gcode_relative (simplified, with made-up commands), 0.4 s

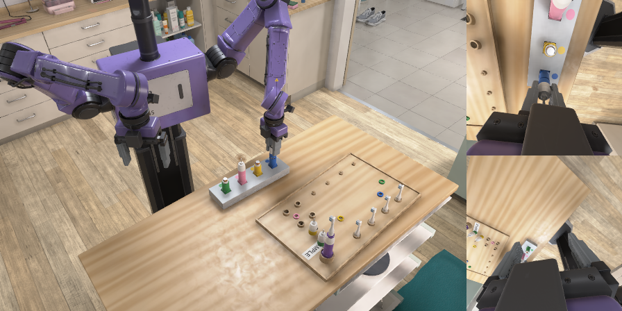R 475 -159 366, 0 0 -100, -57 -82 0, 94. L 348 302 112, 0 0 -100, -99 -12 0, 25. Base. Camera 1244 -270 1004, -69 32 -65, 46 89 -5

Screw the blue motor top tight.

T2 G91 G1 X0.3 Y-0.6 Z-0.4 A0.2 B-0.2 C-45.2 S0.0
